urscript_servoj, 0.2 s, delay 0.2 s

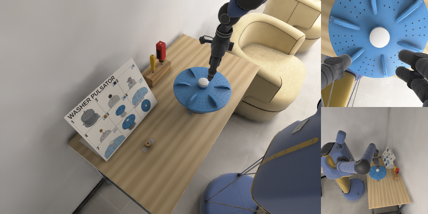R joints 136 40 -113 133 -72 29 -107, 545 -166 281, 1 1 -100, 31 -95 -1, 75, tips 0 -49 177, 15 48 178, -15 47 178. Torso joints 604. Base. Camera 334 503 940, 34 -45 -82, -80 -60 0
servoj([2.3682, 0.6990, -1.9786, 2.3178, -1.2547, 0.5147, -1.8744])
rq_move(130)
set_thumb([0.000, -0.049, 0.177])
set_index([0.015, 0.048, 0.178])
set_middle([-0.015, 0.047, 0.178])
set_torso([0.604])
set_base([0.000, 0.000, 0.0000])

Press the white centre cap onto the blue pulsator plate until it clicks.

servoj([2.3773, 0.7021, -1.9699, 2.3218, -1.2596, 0.5300, -1.8796])
rq_move(129)
set_thumb([0.000, -0.050, 0.177])
set_index([0.015, 0.049, 0.178])
set_middle([-0.015, 0.048, 0.178])
set_base([0.000, 0.000, -0.0001])
